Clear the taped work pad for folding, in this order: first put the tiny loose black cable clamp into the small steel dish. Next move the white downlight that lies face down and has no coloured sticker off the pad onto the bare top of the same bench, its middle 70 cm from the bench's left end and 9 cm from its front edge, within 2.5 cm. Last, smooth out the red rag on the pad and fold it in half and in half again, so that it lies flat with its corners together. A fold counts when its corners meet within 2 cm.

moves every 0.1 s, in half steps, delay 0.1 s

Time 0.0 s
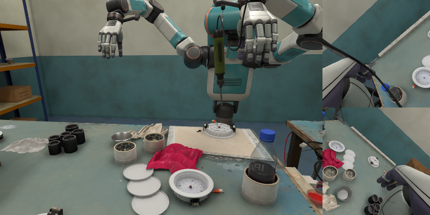C518 R454513459500600500488500401093t515490622i521603619m504605623r487605619l472601598e488460557 L554512384500600500512500599093t515510622i521397619m504395623r487394619l472398598e631496432

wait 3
Re498492500 Le502496500
Re496484501 Le504492501
Re494480500 Le506490501
R501502502e494480500 L502502500e506490501
R500502500e492478500 Le506490501
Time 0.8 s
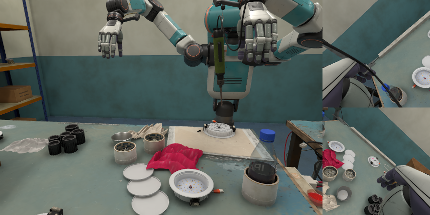C518 R454513459500600500488500401093t515490622i521603619m504605623r487605619l472601598e487458557 L554512384500600500512500599093t515510622i521397619m504395623r487394619l472398598e631494432

Re490474500 L500502500e506488501
Re490470500 Le505484503
Re490468498 Le505482503
Re490466498 Le505482503
Re488466497 Le505482503
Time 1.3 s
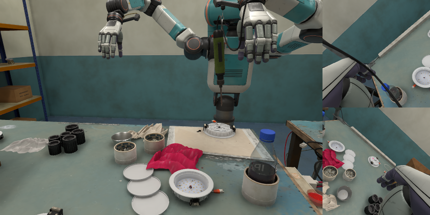C518 R454514459500600500488500401093t515490622i521603619m504605623r487605619l472601598e485450557 L554512384500600500512500599093t515510622i521397619m504395623r487394619l472398598e633490433

Re489466495 Le505480503
Re489466495 Le505482503
Re489466493 Le505480503
Re489466493 Le505480503
Re489466493 Le505482503
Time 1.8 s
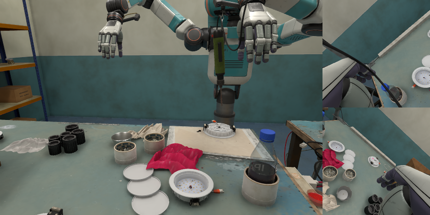C518 R454514459500600500488500401093t515490622i521603619m504605623r487605619l472601598e482441556 L554512384500600500512500599093t515510622i521397619m504395623r487394619l472398598e634484434

Re488466491 L500498502e503482503
Re488466491 Le503480503
Re488466489 Le503478503
Re488468489 Le503478503
Re490472489 Le503482503
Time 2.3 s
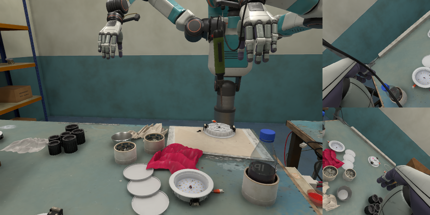C518 R454514459500600500488500401093t515490622i521603619m504605623r487605619l472601598e478431553 L554512384500600500512500599093t515510622i521397619m504395623r487394619l472398598e635479435

Re492478492 L502498500e503486503
R501498502e493482494 Le501488502
Re495484495 Le501490502
hold
R500498500e499492498 Le500494500
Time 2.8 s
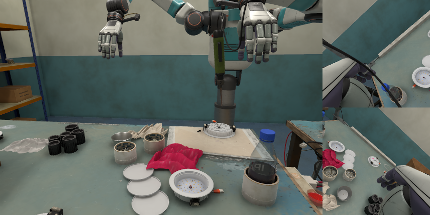C518 R454514459500600500488500401093t515490622i521603619m504605623r487605619l472601598e476425551 L554512384500600500512500599093t515510622i521397619m504395623r487394619l472398598e636475436

hold
hold
hold
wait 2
Ri499500500m500491501r500497501
Ri497500500m500472498r500478503l501490505
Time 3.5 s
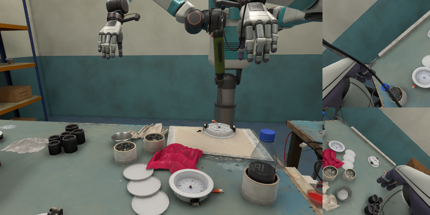C518 R454514459500600500488500401093t515490622i521603619m504605623r487605619l472601598e476425550 L554512384500600500512500599093t515510622i521397619m504395623r487394619l472398598e636474436

Ri495500500m501447483r501450493l503466506
Rm502444468r503435467l507442491
Ri497500500m502462468r503452460l508446473
Rr502479469l506465468
Rm501495490r501494485
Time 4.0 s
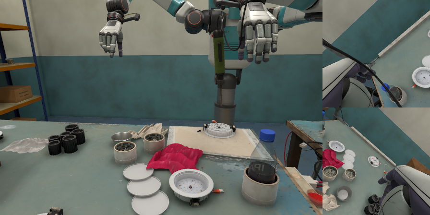C518 R454513459500600500488500401067t515490622i516603619m505541596r490538595l477546594e476424550 L554512384500600500512500599093t515510622i521397619m504395623r487394619l472398598e636474436

Rm500498496r501497493l502498493
Rr501499497l501499496
Rr500499497l501500498
Rl501500498e510482484
Rl501500499e517470473
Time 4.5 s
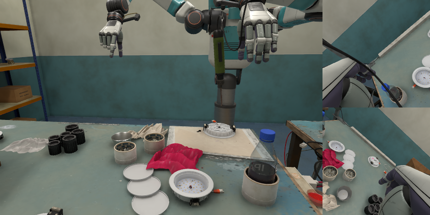C518 R454513459500600500488500401065t515490622i515603619m506536587r491532579l481532572e476424550 L554512384500600500512500599093t515510622i521397619m504395623r487394619l472398598e636474436

Re519472474
Re516476475
Re516480477 L500498502
Re514482479
Re514484479
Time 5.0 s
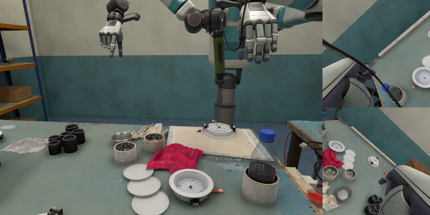C518 R454513459500600500488500401065t515490622i515603619m506536587r491531578l481532571e480417543 L554512384500600500512500599093t515510622i521397619m504395623r487394619l472398598e636474436

Re514484479
Re514486479
Re514486479
Re514486477
Re514486477
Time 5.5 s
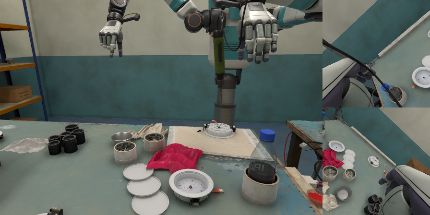C518 R454513459500600500488500401065t515490622i515603619m506536587r491531578l481532571e484413537 L554512384500600500512500599093t515510622i521397619m504395623r487394619l472398598e636474436

Re516486475
Re517486471
R506504500t500503500i500497501 L504508501
R516518500500498500500t500507500i500494502 L513528499
R529534499500496500500t500510500i500492502 L525550498
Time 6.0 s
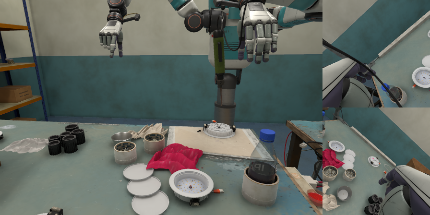C518 R454514459500600500488500401064t515491622i515603619m506536587r491531578l481532571e488410531 L554513384500600500512500599093t515510622i521397619m504395623r487394619l472398598e636474436

R538546497500496500500t500511500i500490502 L540568496
R547554495500496500500t500510497i500491498 L555572493
R552560497500494500500t500511490i500491494 L572562491
R554562497498494500500t500510487i500491489 L584550492500504500500e580522512
R554564497498494500500t501509488i501491486 L589542498500510502500e592518519
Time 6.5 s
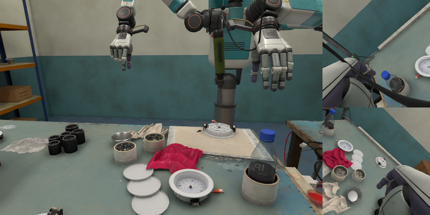C518 R465527458500600501492501400040t515507619i515588619m506536587r491531578l481532571e479418534 L567530382500600500512500599093t515510622i521397619m504395623r487394619l472398598e648484436

R552564497500494500500t501509492i501490490 L580536503500518502500e585516521
R552564497500494500500t501509495i501490495 L559536511498526501500
R555564495500494500500t501510497i501490499e454582503 L539532516498532501500
R552564497500494502500t501511498i501490499e457588500 L526528519497534503500
R554564497500494500500t501509499i501494499 L520526519497534503500
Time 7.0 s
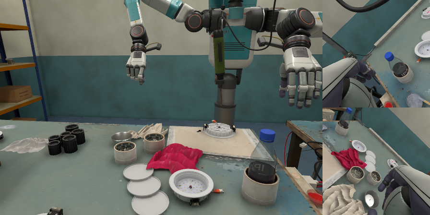C518 R480545457500600500498500400017t517522605i517573606m506536587r491531578l481532571e465438535 L586540383498600499532502595093t515510622i521397619m504395623r487394619l472398598e670489442

R559560496500492500500i501495499 L516526520497536503500
R563556495500492500500t500499499i501495498m500500499r500500498l501500499 L512524519497536503500
R567552496498492500500t500494500i500499500m500500501r500500499l501500500 L510522519497534503500
R567544496498492500500t500498500i500499500 L507524520498532501500
R563534497500492500500t500503500m500500501 L505522520498530501500
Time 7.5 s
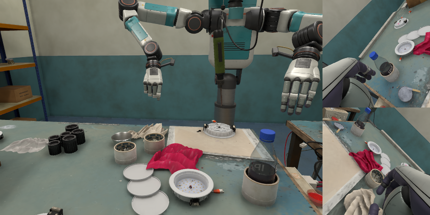C518 R497562455500600500505500400007t517528604i518564604m506536586r491531577l482532570e457464534 L590547388494600496561506579093t515510622i521397619m504395623r487394619l472398598e680492448

R560528499500494500500t500508497i501492496m500500498r500499498l501500499e515672555 L506518516500530502500
R568526499500492500500t500501500i500500501m500500499r500500501l501500501e530658536 L506518518499532504500
R580524495500488500500t500501500i500500501r500500501 L506522518497532503500
R584522494500488500500t500499501i499504502m500500501r500500501 L507524520497534503500
R581522496498490500500 L505524522497536503500
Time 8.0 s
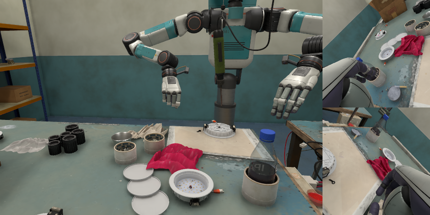C518 R515570455500600501513501401003t517531603i518562604m506536586r491531578l482532571e462506542 L591553394491600496582509557093t515510622i521397619m504395623r487394619l472398598e684494450

R575524496498492500500 L505522520497534503500e503506503
R567526496500494500500 L506520518497532503500e503512505
R553528493500496500500 L506518516498528501500e502518507
R539528493 L504518516498526501500e497518503
R526526494500498498500 L501512513498520501500e499514504
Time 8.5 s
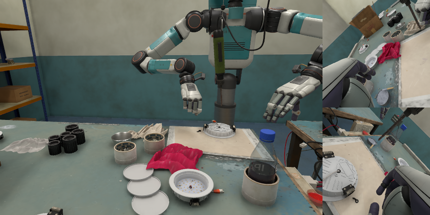C518 R535577453499600500520500402004t518531604i518564605m506536587r491531579l482532571e474529538 L592560399487599497595513529093t515510622i521397619m504395623r487394619l472398598e686497452

R517520496 L502508509498514500500
R509512498500500500500 L501504504
L500502502500502500500
hold
hold
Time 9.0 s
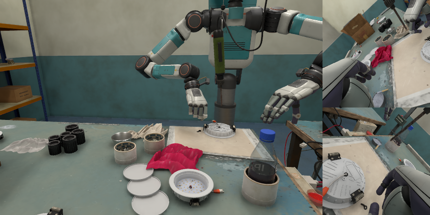C518 R539582452500600500521500402004t518531604i518564605m506536587r491531579l482532571e478534537 L593562401486599497597514518093t515510622i521397619m504395623r487394619l472398598e685500452

hold
hold
R500502500
R498522500500496500500
R498542500500492500500
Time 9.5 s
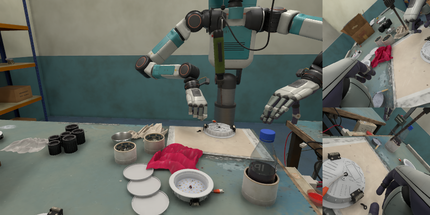C518 R539582452500600500521500402004t518531604i518564605m506536587r491531579l482532571e478534537 L593562401486599497597514518093t515510622i521397619m504395623r487394619l472398598e685499452

R498548500500490500500
R498544500500492500500
R498534500500494500500
R500522500
R500510500498498500500
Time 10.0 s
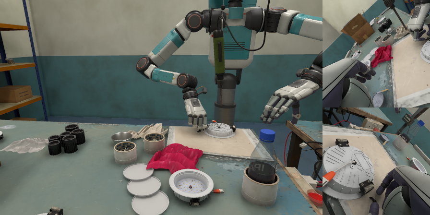C518 R538593451500600501528501404004t518531604i518564605m506536587r491531579l482532571e479535538 L593562401486599497597514518093t515510622i521397619m504395623r487394619l472398598e685499452

hold
hold
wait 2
R500502500
R500504500
hold
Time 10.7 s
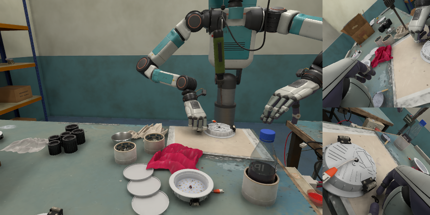C518 R538595451500600500529500404004t518531604i518564605m506536587r491531579l482532571e479535538 L593562401486599497597514518093t515510622i521397619m504395623r487394619l472398598e685499452

hold
R500504502
R500506502
hold
hold
R500500500502500500500t500503500i500498500
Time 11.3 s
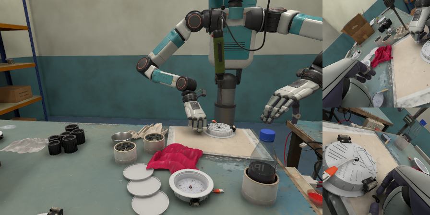C518 R538596451500600499529499404004t518531604i518564604m506536587r491531579l482532571e479535538 L593562401486599497597514518093t515510622i521397619m504395623r487394619l472398598e685499452

R499494498t500505500i500496500
hold
Ri501496499
Rt500502500i501496499
Ri501496499
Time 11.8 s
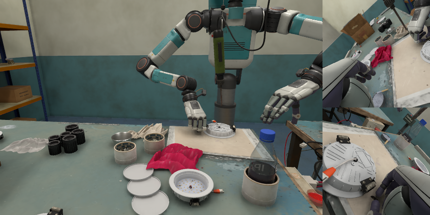C518 R538595451500600500529500404000t518536604i519559604m506536587r491531579l482532571e479535537 L593562401486599497597514518093t515510622i521397619m504395623r487394619l472398598e685499452

Rt500502500i500496499
Rt500503500i500496499
Rt500503500i500496499
Rt500503500
Rt500501500i500500501
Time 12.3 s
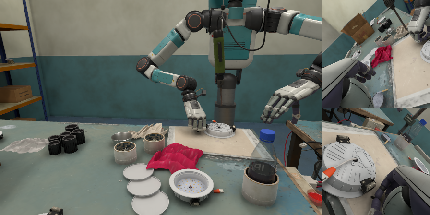C518 R538595451500600500529500404000t517539604i520554603m506536587r491531579l482532571e479535537 L593562401486599497597514518093t515510622i521397619m504395623r487394619l472398598e685499452

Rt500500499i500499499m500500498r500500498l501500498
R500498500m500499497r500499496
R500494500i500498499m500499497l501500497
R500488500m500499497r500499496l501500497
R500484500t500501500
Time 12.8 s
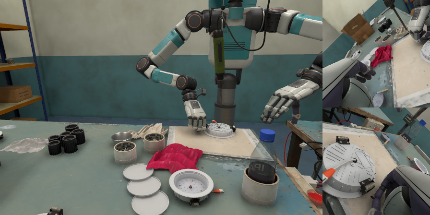C518 R538594451500600500529500404000t517539604i520553602m506535584r491531576l482532568e479535537 L593562401486599497597514518093t515510622i521397619m504395623r487394619l472398598e685499452

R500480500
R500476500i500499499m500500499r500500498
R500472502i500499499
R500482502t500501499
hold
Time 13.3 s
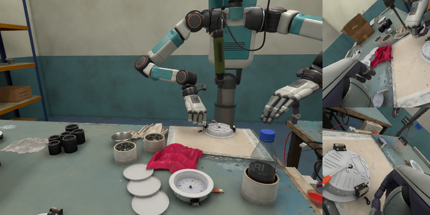C518 R538588451500600500529500404000t517539604i520552602m506535582r492530573l482532566e477533537 L593562401486599497597514518093t515510622i521397619m504395623r487394619l472398598e685499452

Rl501500500
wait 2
R500500500500504500500t500499501i499502501m500500501r500500501l501500501
R502502499500510500500t500495502i499508502m500501503r500501503l500501502
R504502499500518500500t499493500i498511503m500501505l500500504
R504504501500522500500t500493500i498510502m500501503r499501503l500501504
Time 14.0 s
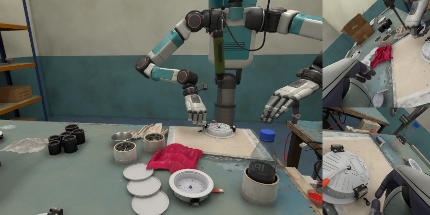C518 R538588450500600500524500403000t517537604i519557603m506535584r492531575l482532567e478534537 L593562401486599497597514518093t515510622i521397619m504395623r487394619l472398598e685499452

R506508501500524500500i499505501m500501502l500501502
R506510500500522500500r500500501l500501502
R504516501500518502500
R502522500500514502500
R502522500
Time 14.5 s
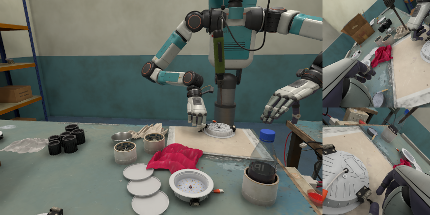C518 R539592450500600500504500400004t517532604i518564605m507536586r491532578l481532570e486542540 L593562401486599497597514518093t515510622i521397619m504395623r487394619l472398598e685499452

R500518500
R500512500500500500500
hold
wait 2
Rt500503500i500497499
Rt500505500i501495499
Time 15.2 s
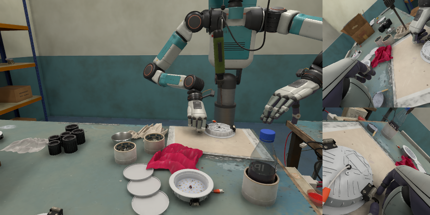C518 R540595450500600500502500400004t517532604i518564605m507536586r492532578l481532571e488544540 L593562401486599497597514518093t515510622i521397619m504395623r487394619l472398598e685499452

hold
Ri501496499
Rt500502500i500496499
Ri500496499
Rt500502500i500496499
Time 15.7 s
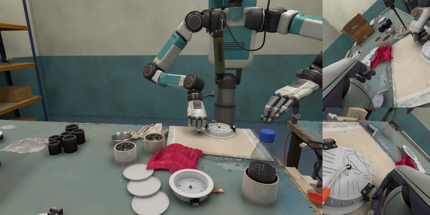C518 R540595450500600500502500400000t517537604i519557603m507536586r492532578l481532571e488544540 L593562401486599497597514518093t515510622i521397619m504395623r487394619l472398598e685499452

Rt500503500i500496499
Rt500503500
Rt500503500i500500501
R502500500t500500499i500499499m500499499r500499498l501500499
Rm500499497r500499497l501500498
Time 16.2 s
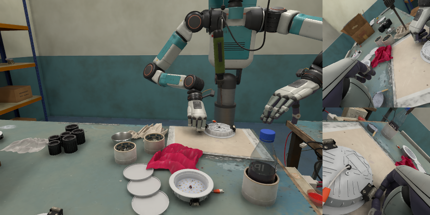C518 R540595450500600500502500400000t517539605i519554603m507536586r492532578l481532571e488543540 L593562401486599497597514518093t515510622i521397619m504395623r487394619l472398598e685499452

Rt501500499i501498499r500499496l501499497
R500494502m500499497
R500488502m500499498r500499497l501500498
R500484500t500502499m500499498
R500480500i500499499l501500499
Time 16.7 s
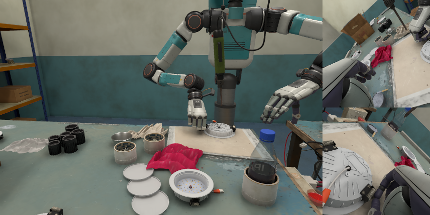C518 R540593450500600500502500400000t518539604i520553602m507535582r492530574l482532566e488543540 L593562401486599497597514518093t515510622i521397619m504395623r487394619l472398598e685499452

R500474500
R500472500
R500482500r500500499
hold
R500498500
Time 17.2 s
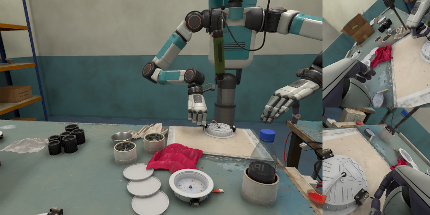C518 R540588450500600500502500400000t518539604i520553602m507534582r492530573l482531566e487542539 L593562401486599497597514518093t515510622i521397619m504395623r487394619l472398598e685499452

hold
R498496501
R483486502
R462474503e462464503
R439462503
R422458499500502500500
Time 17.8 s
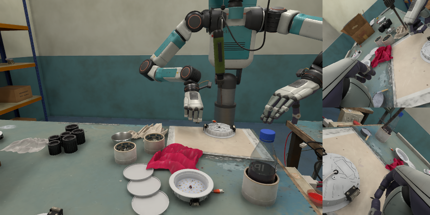C518 R534584451500600500502500400000t518539604i520553602m507534582r492530573l482531566e483539540 L593562401486599497597514518093t515510622i521397619m504395623r487394619l472398598e685499452

R410468490
R406478481500504500500
R403486474500504500500
R403490469500504500500
R403492467500504500500
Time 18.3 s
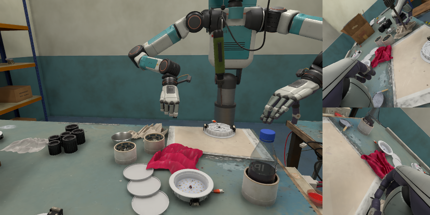C518 R506577445500600500499500400000t518539604i520553602m507534582r492530573l482531566e466517541 L593562401486599497597514518093t515510622i521397619m504395623r487394619l472398598e685499452

R403494466500504500500
R406500464
R407504460500502502500
R408508456
R410512457
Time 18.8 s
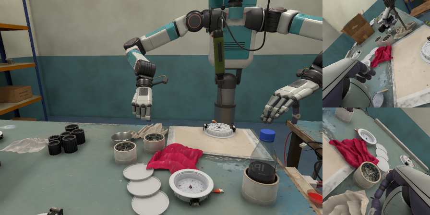C518 R482577436500600501497501400000t518539604i520553602m507534582r492530573l482531566e463510538 L593562401486599497597514518093t515510622i521397619m504395623r487394619l472398598e685499452

R414516458
R421520460
R443532471
R465544483
R485544494
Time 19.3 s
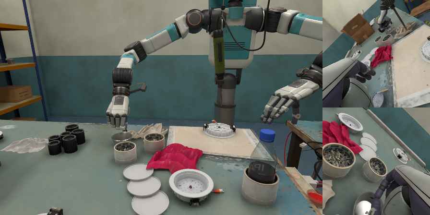C518 R462584426500600501497501400000t518539604i520553602m507534582r492530573l482531566e465514529 L593562401486599497597514518093t515510622i521397619m504395623r487394619l472398598e685499452

R496532499
R500518500
hold
hold
hold
hold
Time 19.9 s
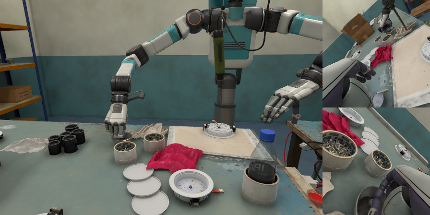C518 R461590425499600500497500400000t518539604i520553602m507534582r492530573l482531566e467519527 L593562401486599497597514518093t515510622i521397619m504395623r487394619l472398598e685499452

Rt500501499i500499500
Rt500501500
Rt500499500i500501500
hold
Rt500498500i500502500r500500501
Rt500495500i499506502m500501503r500501502l500501502
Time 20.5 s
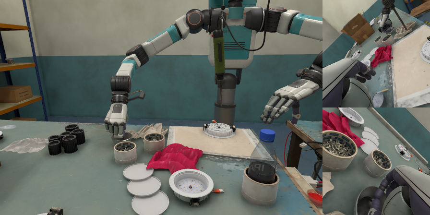C518 R461590425499600500497500400000t518538604i520554602m507534582r492530573l482531566e467519527 L593562401486599497597514518093t515510622i521397619m504395623r487394619l472398598e685499452

Rt500494500i498508502m500501504r500501503
Rr499501503l500501502
Rt500499501m500501502l500501502
hold
Rt500501500m500501501r500500501l500500502
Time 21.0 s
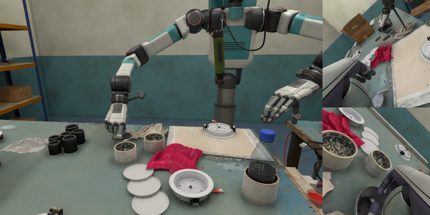C518 R461590425499600500496500400001t518533604i518562604m507536586r491531577l482533569e467519527 L593562401486599497597514518093t515510622i521397619m504395623r487394619l472398598e685499452

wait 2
R500476502l500500501
R503454503
R521442514
R543444525
R565464537
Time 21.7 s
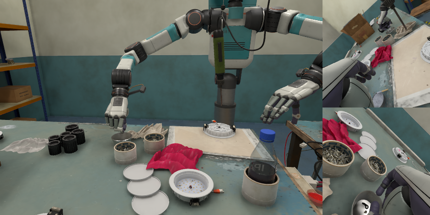C518 R463582426499600500496500400001t518534604i518562604m507536586r491531578l482532570e465514530 L593562401486599497597514518093t515510622i521397619m504395623r487394619l472398598e685499452

R581488547
R586500550500500498500
R587500549
R589500549500502498500
R590502545500506500500
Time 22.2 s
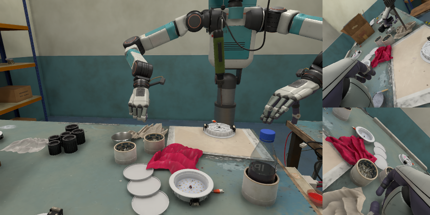C518 R484578438499600500496500400001t518534604i518562604m507536586r491531578l482532570e462508539 L593562401486599497597514518093t515510622i521397619m504395623r487394619l472398598e685499452

R591504539500512500500
R592504535500516498500
R595504532500518498500
R595504532500520500500
R596504530500520500500
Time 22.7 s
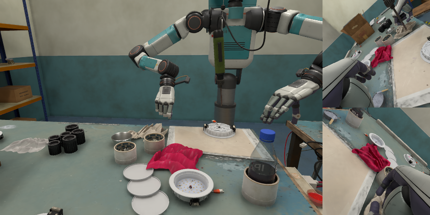C518 R510579449500600500484500401001t518534604i518562604m507536586r491531578l482532570e470522544 L593562401486599497597514518093t515510622i521397619m504395623r487394619l472398598e685499452

R596504528502520500500
R596504520502516500500
R598504510500512500500e579572474
R599502500
R595502491
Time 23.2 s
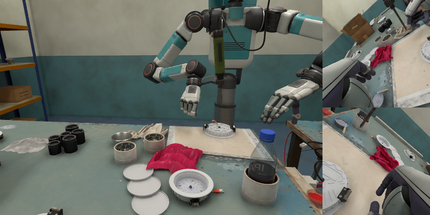C518 R536580455500600500468500405001t518534604i518562604m507536586r491531578l482532570e491545541 L593562401486599497597514518093t515510622i521397619m504395623r487394619l472398598e685499452

R587502489
R577500490
R562500491
R547500493
R523500498
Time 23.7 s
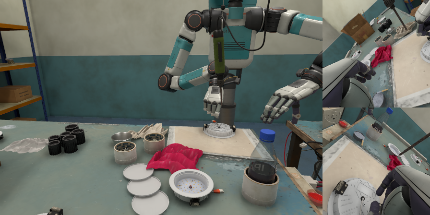C518 R559580452500600500468500405001t518534604i518562604m507536586r491531578l482532570e510557532 L593562401486599497597514518093t515510622i521397619m504395623r487394619l472398598e685499452

R506500500
hold
hold
Ri500501500
Rt500495506i499510504m499503504r500501501
Rt501475517i498526507m498519517r498509515l499503508
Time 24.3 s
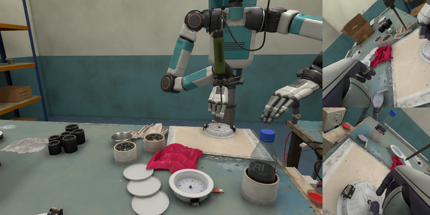C518 R562580452500600500468500405001t518534604i518562604m507536586r491531578l482532570e513558531 L593562401486599497597514518093t515510622i521397619m504395623r487394619l472398598e685499452

Rt500450514i497552501m496557528r495540535l494520526
Rt496438495i500552494m497581515r495574531l487557529
Rt495455487i504540488m499572499r498589504l488580505
Rt497477486i506520490m501542489l492569482
Rt501490492m501518491l497536479
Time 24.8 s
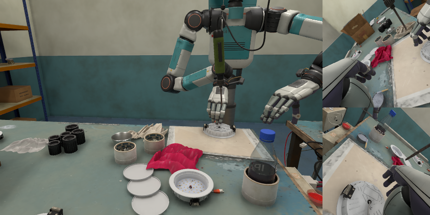C518 R562580452500600500468500405093t515473614i517622604m503614611r486601615l470585602e513558531 L593562401486599497597514518093t515510622i521397619m504395623r487394619l472398598e685499452

Rt501497495r501509493l501511489
Rt501499498m500501500r500501500l501504496
R501508496t500503501i500496503m500496504r500496504l503498502e496498493
R499520487t500506504i500493507m500492507r500492507l502495506
R500530485t500508507i500490509m500490509r500490509l503492509
